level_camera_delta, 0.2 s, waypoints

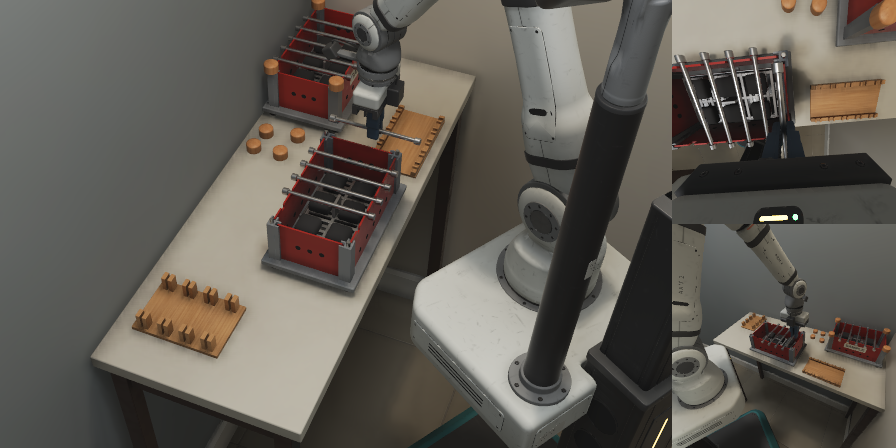R 71 1108 1253, 0 100 1, 39 -1 92, 7. Base. Camera 1271, 0 73 68, 100 0 0

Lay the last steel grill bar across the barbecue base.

R475490458499500500493 B500500500
